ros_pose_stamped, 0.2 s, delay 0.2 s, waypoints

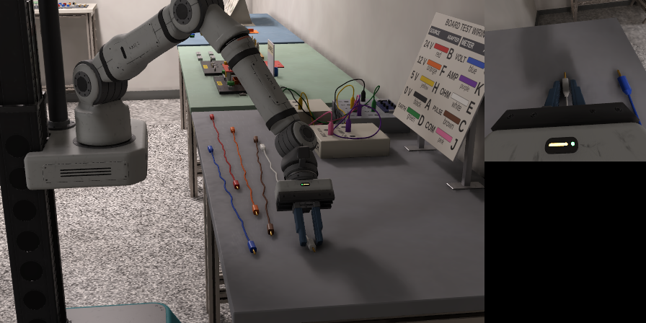R 493 -610 16, 0 -76 -64, -100 0 0, 20. Base. Camera 218 -1826 590, 11 94 -32, 99 -12 -1
pose: {position: {x: 0.4925, y: -0.6102, z: 0.0161}, orientation: {x: 0.641, y: -0.641, z: 0.297, w: 0.299}}
gripper: {position: 0.0202}
base: {forward: 0.0000, left: 0.0000, turn_left: 0.000}

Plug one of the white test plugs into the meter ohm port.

pose: {position: {x: 0.4926, y: -0.6094, z: 0.0165}, orientation: {x: 0.640, y: -0.642, z: 0.299, w: 0.298}}
gripper: {position: 0.0002}
base: {forward: 0.0001, left: 0.0000, turn_left: -0.001}
